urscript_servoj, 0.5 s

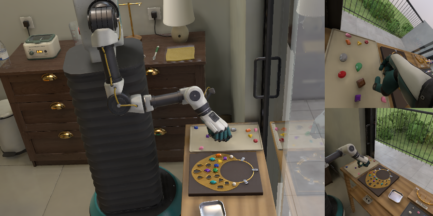R joints -3 14 96 -14 -68 51, 409 -382 30, -1 -1 -100, 72 -70 0, 10, tips 17 29 106, 18 65 108, 6 43 74, -10 40 66, -21 39 59. Torso joints 444. Base. Camera 147 -1714 1086, 3 84 -54, 99 -10 -10
servoj([-0.0572, 0.2467, 1.6736, -0.2465, -1.1803, 0.8840])
rq_move(227)
set_thumb([0.017, 0.029, 0.106])
set_index([0.018, 0.065, 0.108])
set_middle([0.006, 0.043, 0.074])
set_ring([-0.010, 0.040, 0.066])
set_little([-0.021, 0.039, 0.059])
set_torso([0.444])
set_base([0.000, 0.000, 0.0000])

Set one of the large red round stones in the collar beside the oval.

servoj([-0.0166, 0.0786, 1.6569, -0.1604, -1.0388, 0.3966])
set_thumb([0.018, 0.029, 0.107])
set_ring([-0.010, 0.040, 0.065])
set_little([-0.022, 0.039, 0.060])
set_base([0.000, 0.000, 0.0001])
